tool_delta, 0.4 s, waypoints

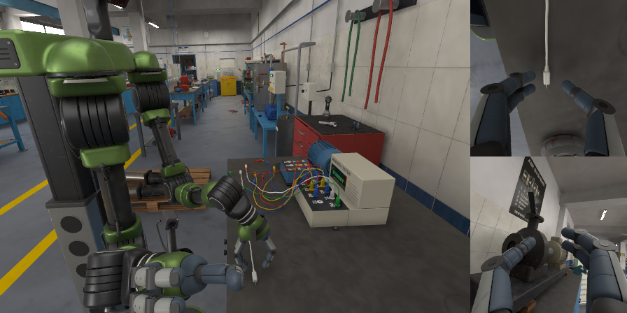R -34 192 171, 47 -58 -67, -88 -26 -40, 40, tips 0 -29 145, 12 28 147, -12 28 146. L 42 543 557, 3 99 -10, 100 -4 -5, 40, tips 0 29 146, 12 -28 147, -12 -28 146. Base. Camera 1531, -1 35 94, 100 3 0

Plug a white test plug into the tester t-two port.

R501500500500500500501t500500500i500501500m500500500 L500498508506502499500i500500501m500500500 B500500500
